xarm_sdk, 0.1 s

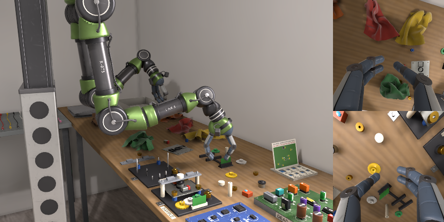R 508 -269 882, -3 1 -100, -86 52 4, 37, tips 0 -27 145, 12 27 147, -12 26 146. L 468 289 1005, 27 5 -96, 29 -96 3, 20, tips 0 20 146, 12 -18 147, -12 -18 147. Base. Camera -59 -1327 1330, 31 92 -22, 95 -32 -2
right.set_servo_cartesian([507.8, -268.8, 882.4, 177.9, -0.3, -121.1])
right.set_gripper_position(247)
right.move_thumb(0.0, -27.3, 145.3)
right.move_index(11.5, 26.5, 146.7)
right.move_middle(-11.5, 26.4, 146.4)
left.set_servo_cartesian([467.8, 289.1, 1004.7, 178.2, -16.0, 17.2])
left.set_gripper_position(138)
left.move_thumb(0.0, 19.7, 145.8)
left.move_index(11.5, -17.9, 147.0)
left.move_middle(-11.5, -17.9, 147.0)
base.move(0.0, 0.0, 0.0)

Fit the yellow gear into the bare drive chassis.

right.set_servo_cartesian([552.4, -285.9, 865.6, 179.1, 0.2, -120.3])
right.move_thumb(0.0, -27.2, 145.2)
right.move_index(11.5, 26.7, 145.9)
right.move_middle(-11.5, 26.9, 146.4)
left.set_servo_cartesian([467.7, 289.4, 1004.6, 178.1, -16.0, 17.2])
left.set_gripper_position(137)
left.move_thumb(0.0, 19.4, 145.7)
left.move_index(11.5, -17.8, 147.0)
left.move_middle(-11.5, -18.0, 147.0)
